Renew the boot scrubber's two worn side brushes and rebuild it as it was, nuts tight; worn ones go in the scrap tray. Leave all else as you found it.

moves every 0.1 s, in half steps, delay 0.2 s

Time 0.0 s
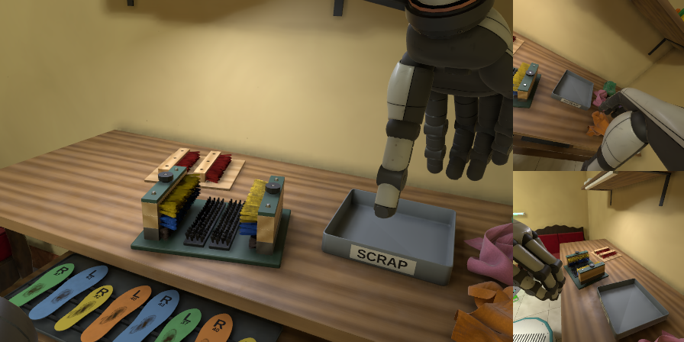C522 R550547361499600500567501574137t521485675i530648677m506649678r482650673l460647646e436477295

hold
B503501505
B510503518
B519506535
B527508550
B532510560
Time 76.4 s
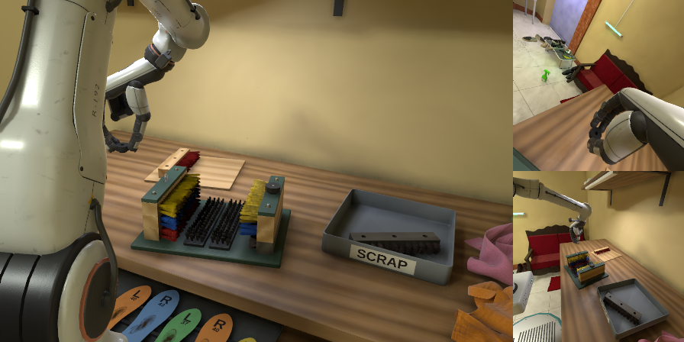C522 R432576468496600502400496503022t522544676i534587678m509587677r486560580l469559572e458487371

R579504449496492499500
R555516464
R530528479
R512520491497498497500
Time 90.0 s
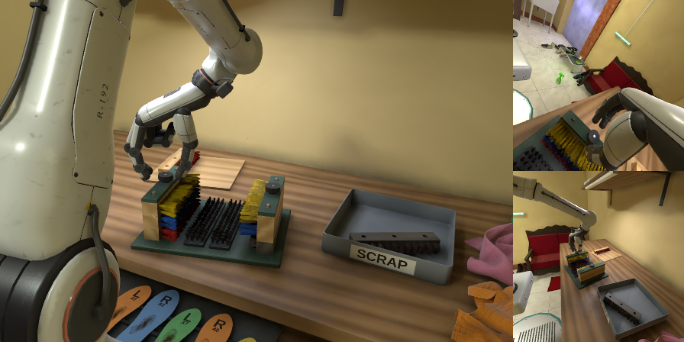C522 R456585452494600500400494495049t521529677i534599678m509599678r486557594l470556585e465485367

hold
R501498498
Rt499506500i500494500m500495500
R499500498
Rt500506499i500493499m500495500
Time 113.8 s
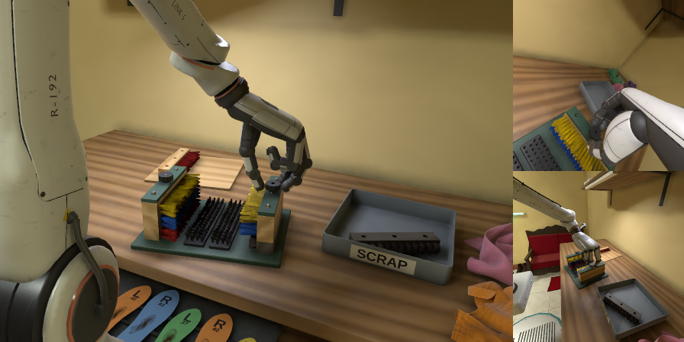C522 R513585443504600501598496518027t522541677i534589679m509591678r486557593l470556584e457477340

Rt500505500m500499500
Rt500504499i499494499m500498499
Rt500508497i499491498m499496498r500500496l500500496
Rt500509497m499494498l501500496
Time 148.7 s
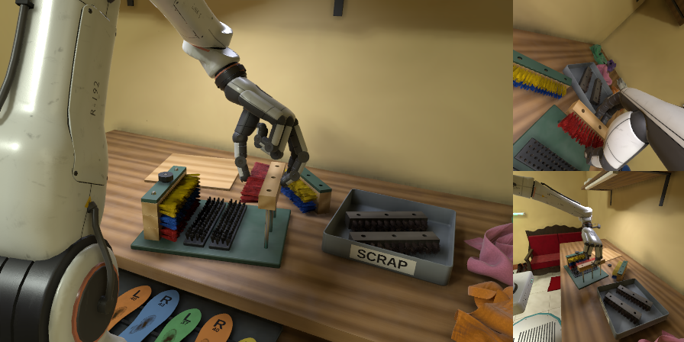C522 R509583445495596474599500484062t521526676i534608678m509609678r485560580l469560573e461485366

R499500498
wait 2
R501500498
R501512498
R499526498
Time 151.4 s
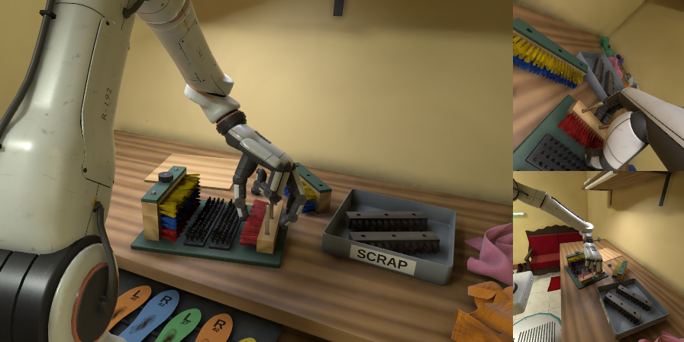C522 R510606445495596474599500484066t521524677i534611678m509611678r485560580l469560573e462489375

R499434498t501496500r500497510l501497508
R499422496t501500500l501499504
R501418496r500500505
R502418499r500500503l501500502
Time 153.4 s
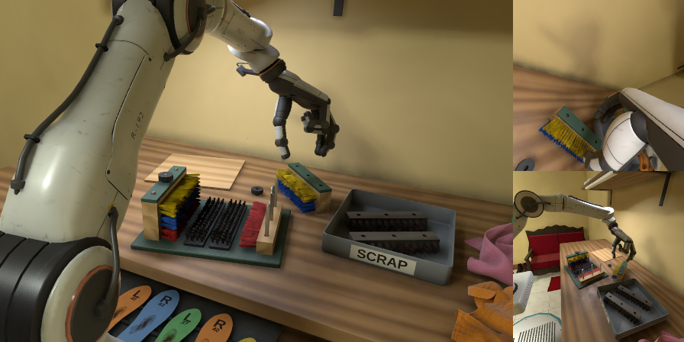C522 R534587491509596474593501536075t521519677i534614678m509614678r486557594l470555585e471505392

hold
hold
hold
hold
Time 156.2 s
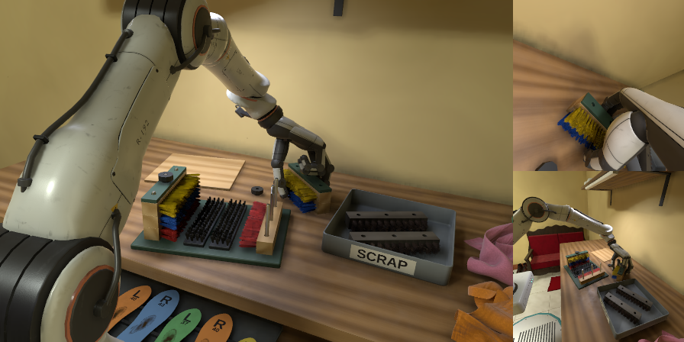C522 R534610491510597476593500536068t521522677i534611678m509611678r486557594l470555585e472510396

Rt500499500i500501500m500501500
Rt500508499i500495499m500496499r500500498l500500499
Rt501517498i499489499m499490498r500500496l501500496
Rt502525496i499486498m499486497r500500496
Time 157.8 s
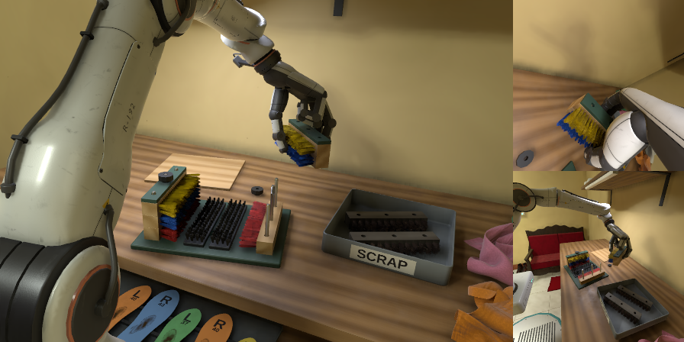C522 R528576481507597476597499525061t522525677i534608678m509608678r486559581l469558573e467495382

R452500407498530501500
R454500407496530501500
R457500412496530501500
R461500419496526501500
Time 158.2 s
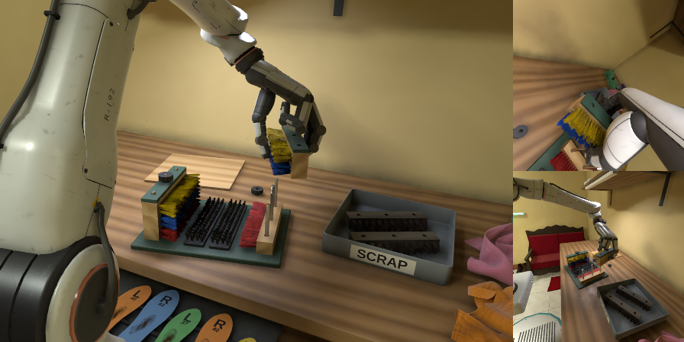C522 R518576461502597476600499503061t522525677i534608678m509608678r486560580l469559573e462487370

R470506436496520501500
R481514460496514501500
R490516478
hold
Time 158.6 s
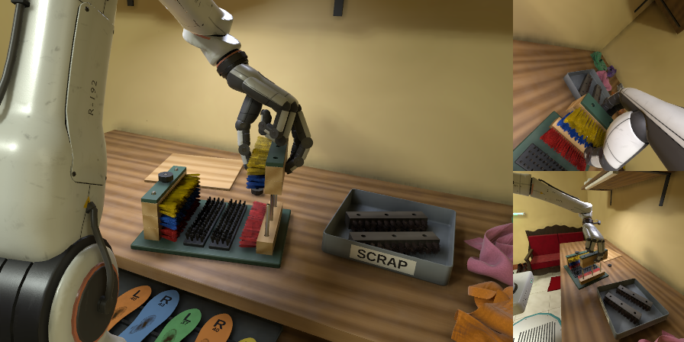C522 R510577446497597476599499485061t522525677i534608678m509608678r486560580l469559573e460483364

hold
hold
R501498498499500502500
R501500498
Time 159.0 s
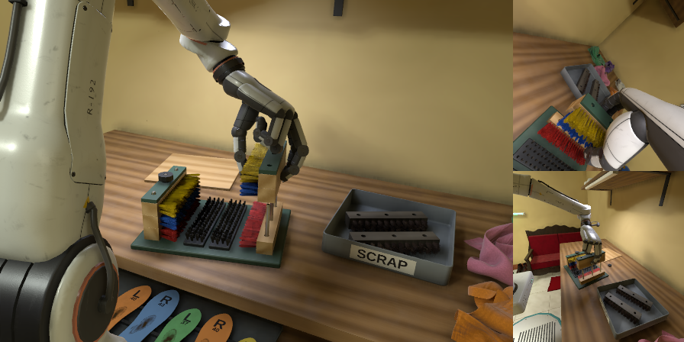C522 R509579444497597474599499484061t522525677i534608678m509608678r486560580l469559573e460483364

R503502497499500502500
R501502498
R501502498
R499502498
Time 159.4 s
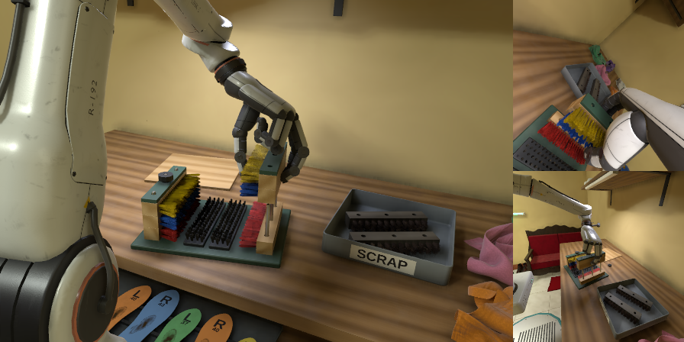C522 R509580444495596473599501484061t522525677i534608678m509608678r486560580l469559573e461484365

R499502498
R499502498
R501502496
R501504496t500525495r500501499
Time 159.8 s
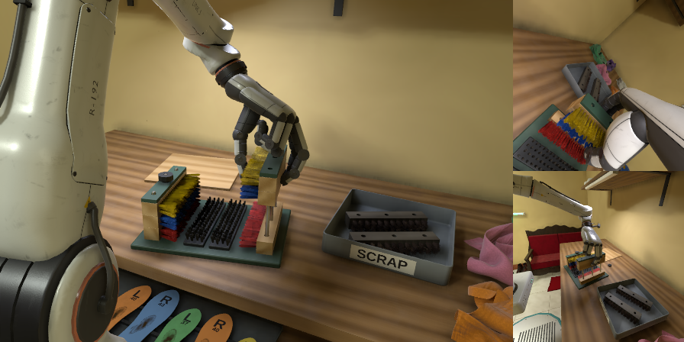C522 R509581444495596473599501484061t522525677i534608678m509608678r486560580l469559573e461484365

R501508498
R499508498
R499508498
R499508498
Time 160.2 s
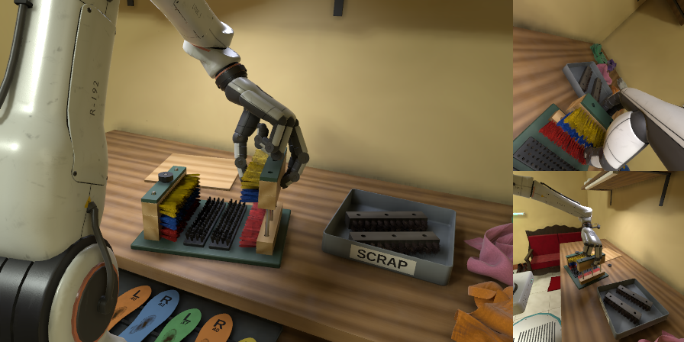C522 R509583444495596473599501484061t521525677i534608678m509608678r486561579l469559572e461484366

hold
hold
hold
R501506498
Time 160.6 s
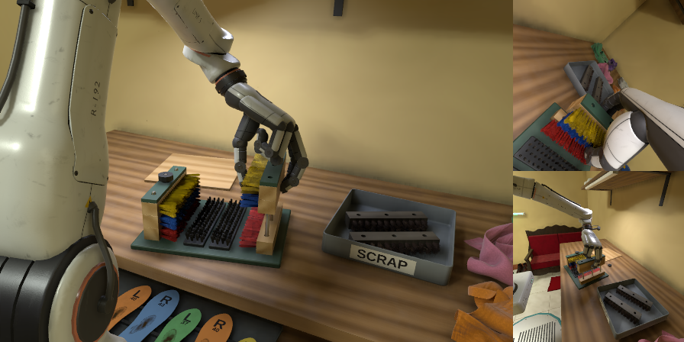C522 R509585444495596473599501484061t521525677i534608678m509608678r486561579l469559572e461485366

R501518498
R499524498
R499522496
R499520496
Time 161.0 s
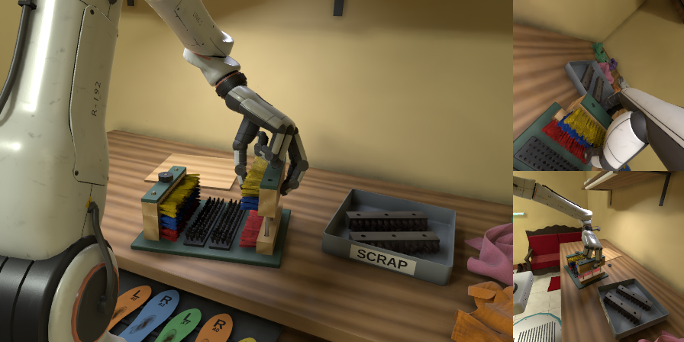C522 R509588444495596473599501484061t521525676i534608678m509608678r486561579l469559572e461485368

R501522498
R501524498
R499522498
R499520498
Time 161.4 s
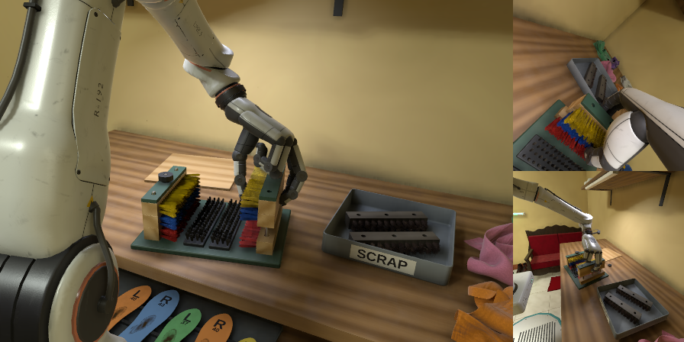C522 R509594444495596473599501484061t521525677i534608678m509608678r486561579l469559572e461486370

R501520498
R501518498t502525495
R499512498
R499504498
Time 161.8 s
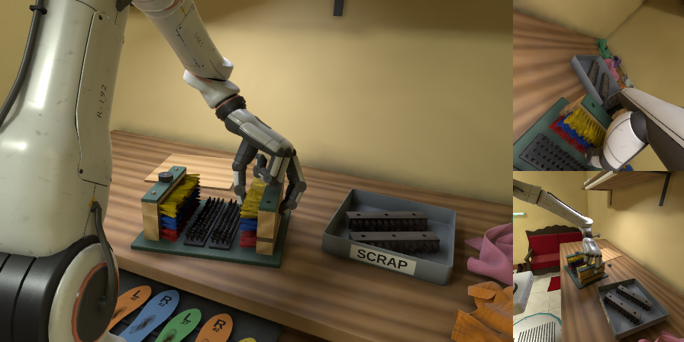C522 R509599444495596473599501484061t521525677i534608678m509608678r486561579l469559572e462487372

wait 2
R499500498t501513498i499493499m500493498
Rt501500500i500500501m500499500
Rt500499500i500501500m500501500
Rt500499500i500502500m500502500
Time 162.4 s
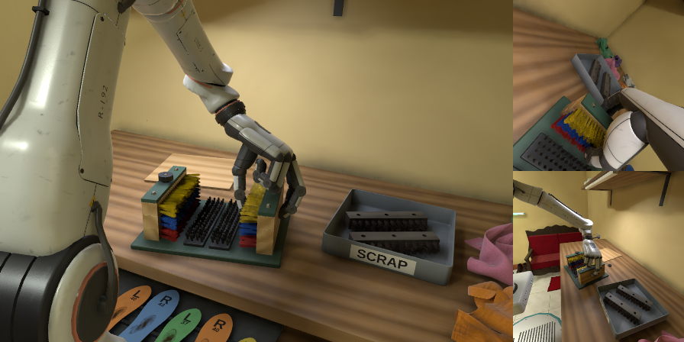C522 R509600444495596473599500484062t521525677i534608678m509608678r486561579l469559572e462488372

Rt500499500i500502499m500502500
R501494498t500498500i500503500m500503500
R501474498t500493500i500506500m500506500r500500504l501498503
R501452498t500495500i500505500r500498505l501496505
R499430496r500497510l500499506
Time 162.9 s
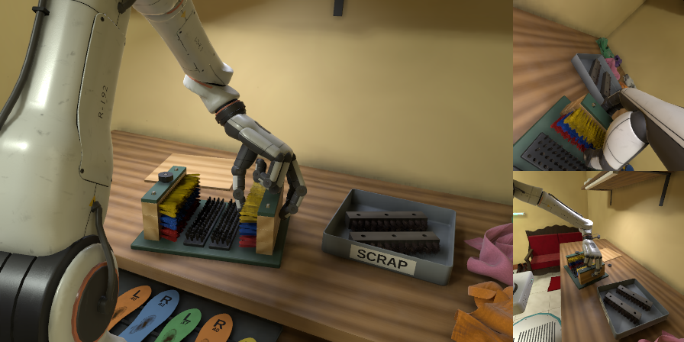C522 R509598444495596473599501484071t521521677i534613678m509613678r486561580l469559573e462487371

R499416498l500499504
R499410504500498500500r500500505
R498416517502494499500r500500503l501500502
R495448551508482498500r500500503l501500502
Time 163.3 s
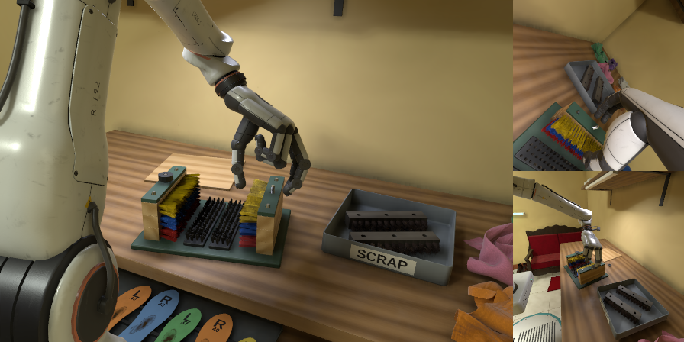C522 R509581445495596474599501484078t521517677i534616678m509616678r486558590l469556579e460484365

R494478585514472496500l501500502
R492496600515468496500r500499502l500500502
R491498602518468497500l500500503
R491500602518466499500
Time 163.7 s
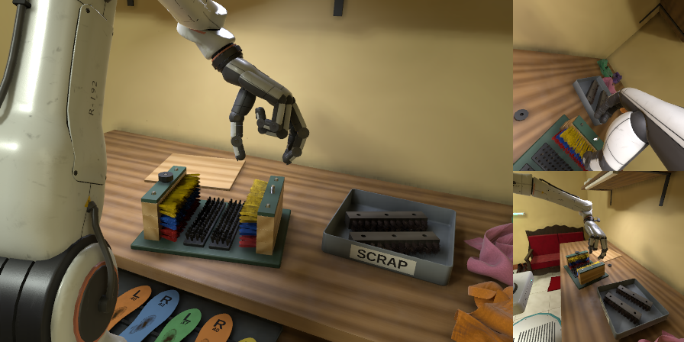C522 R508574461501598481600499502078t521517677i534616678m509616678r486558593l470556582e459485368

R492502600519466501500
R493514597519464503500l501499501
R495532588519462503500
R498562567517464502500
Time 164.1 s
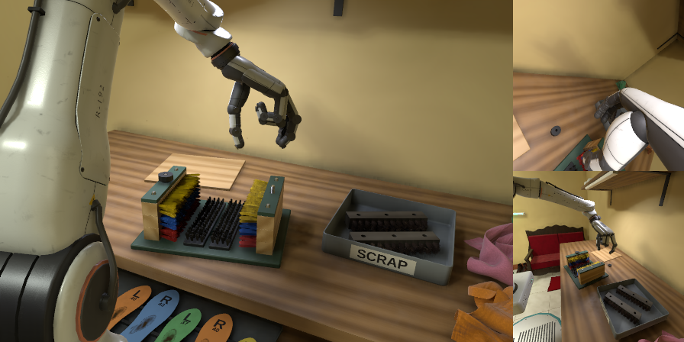C522 R506576484504600493596498528078t521517677i534616678m509616678r486557594l470556584e460489374

R498586538513468501500
R498600517509472502500
R501596504504478501500
R501582496502484501500
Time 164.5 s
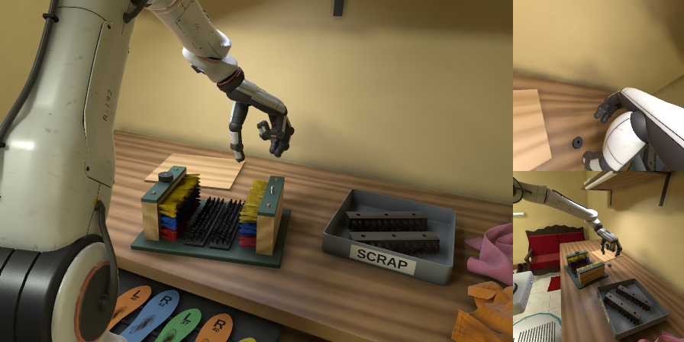C522 R506592495503600500586497551078t521517677i534616678m509616678r486557594l470555585e462491378

R501556496504488501500
R499528496
hold
R499500498500500500500
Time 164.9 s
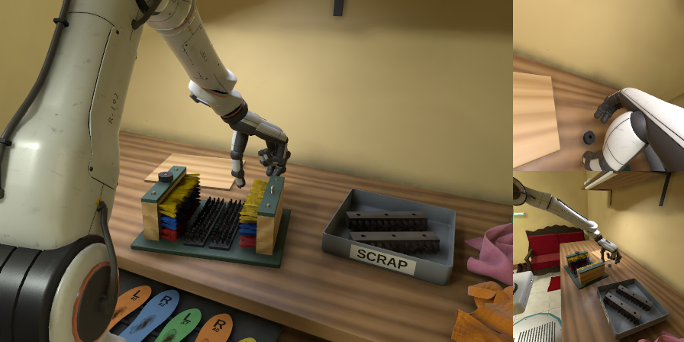C522 R506605495503600502581496558078t521517677i534616678m509616678r486557594l470555585e463493380

R501500498
hold
hold
hold
R501512498t500506500i500494500m500494500
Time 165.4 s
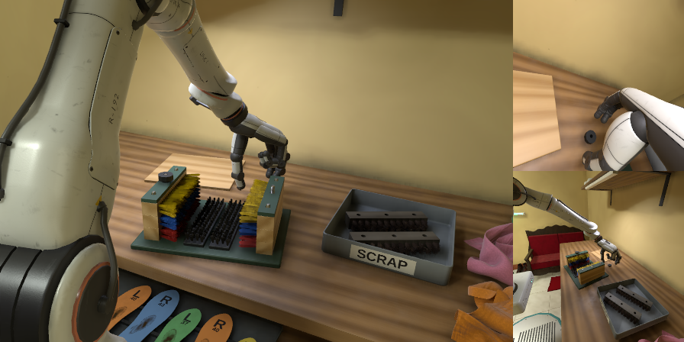C522 R506606495503600502581496558078t521517677i534616678m509616678r486557594l470555585e463493380

R501526496t500511500i500489500m500488500
R499530496t500512500i500488500m500487500
R499520498t500510500i500495500m500494500
R500508500t500502500i500495500m500496500
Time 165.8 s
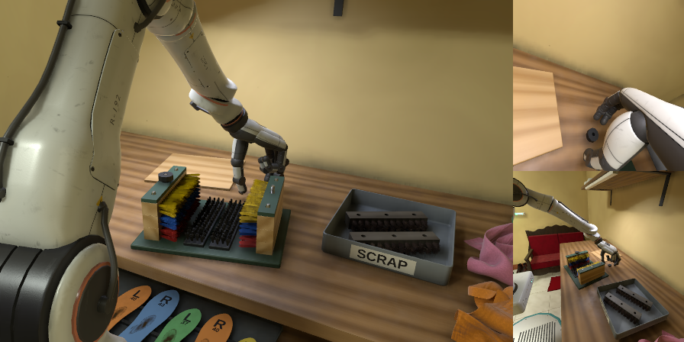C522 R506610494503600502581497558062t521525677i534608678m509607678r486557594l470555585e463494381

R501502498t500502500
Rm500497499
Rt501511498i499495499m499494498r500501497l500501497
Rt500502500i500497500m500497500r500501500l500501500
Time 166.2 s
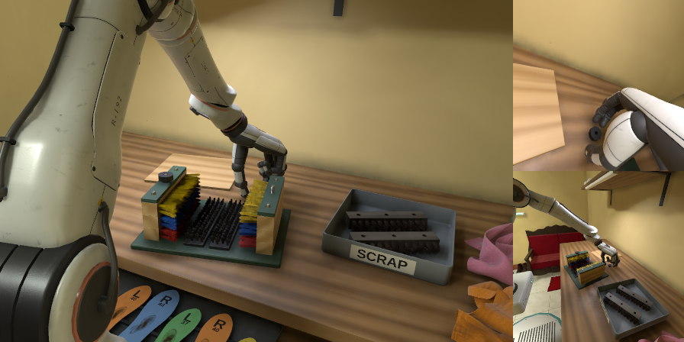C522 R506612495503600502581496558050t522530677i534601678m509601678r486557594l470555585e464495383

Rt500503500i500495500m500496500r500500501l500500501
Rt499501501m500497501
Ri500495500m500496500
Rt499504500i500495500m500496500
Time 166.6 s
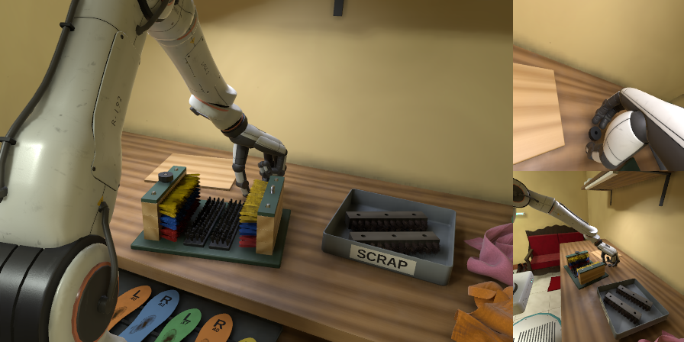C522 R506612495503600502581496558040t522535676i534596678m509596678r486557594l470556585e464495383

Rt500505500i500495500m500495500
Rt500505500i500495500m500496500
Rt500505500i500495500m500496500
Rt500504500i500495500m500495500
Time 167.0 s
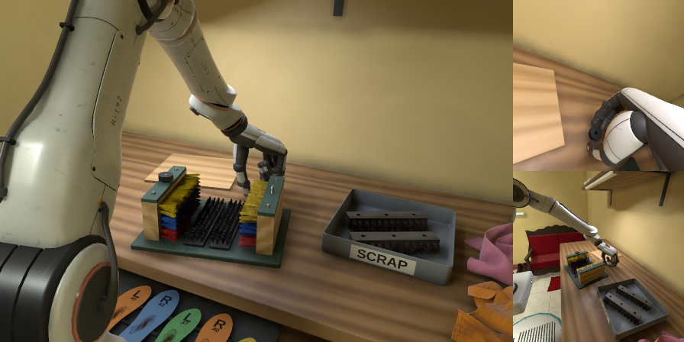C522 R506612495503600502581496558029t521541677i534590678m509590678r486557594l470555585e464495383

Rt500499500i500500499
Rt500499500i500501500m500499500
Rt501510498i499495499m500498499r500500498l500500499
Rt501518495i499491498m500495497r500500496l501500496
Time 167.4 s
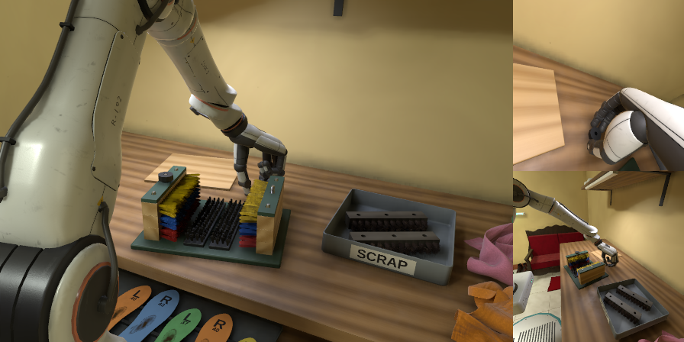C522 R506612495503600502581496558026t521540677i534589678m509587678r486557594l470555585e464495383

Rt501512497i499494498m500497498r500500496l501501496
R499494498t501513497i499493498m500495498r500500496l501501496
R499476498500498500500t501514497i498492498m499494498r500500496l501501496
R501454498500492500500t502515496i498491498r500500496
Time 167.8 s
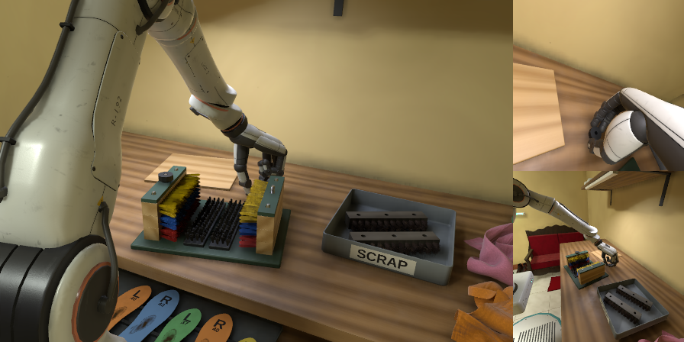C522 R506612495503600502581496558023t521544676i534588678m509587677r486557590l470556581e464495382

R501438498502476499500t502516495i498490497m499493497r500501496l500501497
R501432498500458500500t502515496i499491497m500494498r500501496l500501497
R503436497500454500500t502516496i499490497r499501496l500501497
R501442498501458502500t502519495i499489497m500493498r499501496l500501497
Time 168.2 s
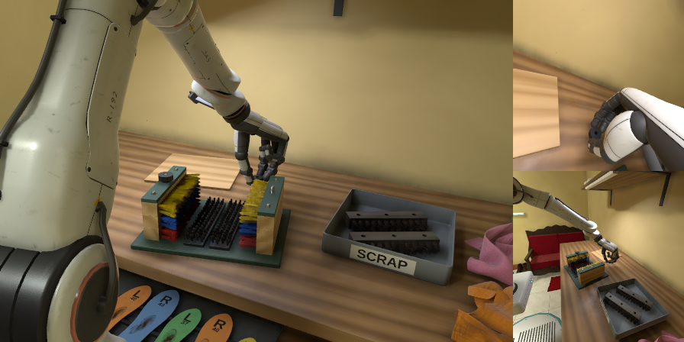C522 R506600495503600502570496572022t521544676i533588678m508587677r487557584l470557576e464490375

R501450498501464502500t502521494i498488497m500492497l500501497
R503450497501466502500t502522493i498487496m500491496r500502498l500501498
R503454495501466502500
R502458493501464502500r500502499
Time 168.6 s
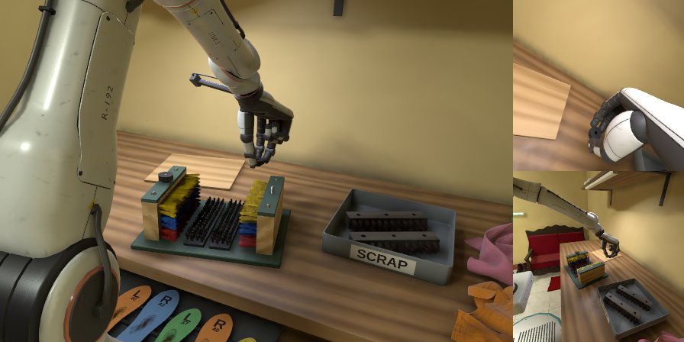C522 R506589495502600503546497589022t521544676i534587679m509587678r486558580l469559573e466487369

R502458491501466502500
R503460489501464502500
R502470479501462502500
R504478470501460502500
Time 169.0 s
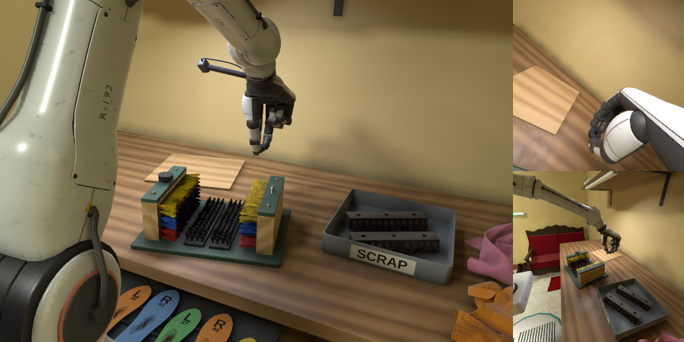C522 R506580493501600503520497598022t521544676i534587678m509586677r486560580l469559572e468485365

R505480465501458502500
R507488457501456502500
R507496444501452502500
R509498433499444502500
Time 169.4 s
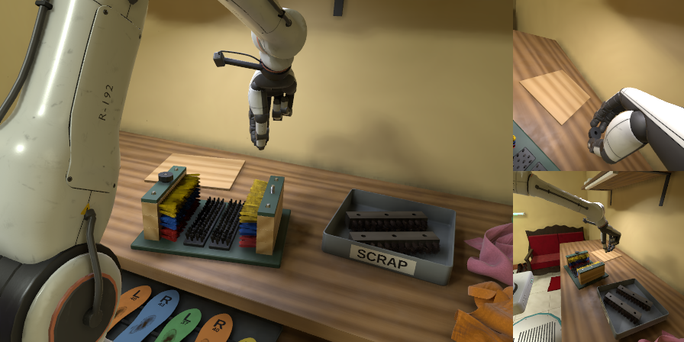C522 R507576486501600504489496599022t521544676i534587678m509586677r486560580l469559572e471484362

R508498429499440502500
R509500427499436502500
R510500423497434503500
R510502423494434502500
